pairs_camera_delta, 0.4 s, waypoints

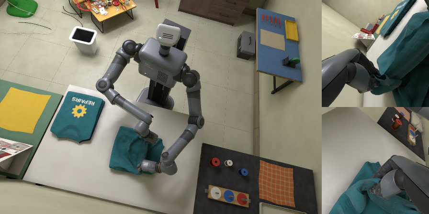R -81 213 1238, -33 30 90, 88 43 19, 1, tips 16 36 124, 24 54 125, 6 53 126, -13 48 121. L -124 392 1155, -47 50 73, 87 40 29, 0, tips 12 -38 123, 24 -49 124, 6 -54 128, -13 -48 121. Base. Camera 1324, 13 -38 -92

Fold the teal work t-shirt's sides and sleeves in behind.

R: position x=+16 y=+8 z=+10 rotation rx=+0.8 ry=-2.2 rz=+0.5 grip=-1 thumb thumb_x=+8 thumb_y=+44 thumb_z=-25 index index_x=-2 index_y=-25 index_z=-13 middle middle_x=+0 middle_y=-15 middle_z=-8 ring ring_x=+0 ring_y=+0 ring_z=+0 | L: position x=+16 y=+8 z=+12 rotation rx=+1.2 ry=-3.4 rz=+2.4 thumb thumb_x=+11 thumb_y=-40 thumb_z=-23 index index_x=-2 index_y=+23 index_z=-12 middle middle_x=+0 middle_y=+19 middle_z=-11 ring ring_x=-1 ring_y=-1 ring_z=+0
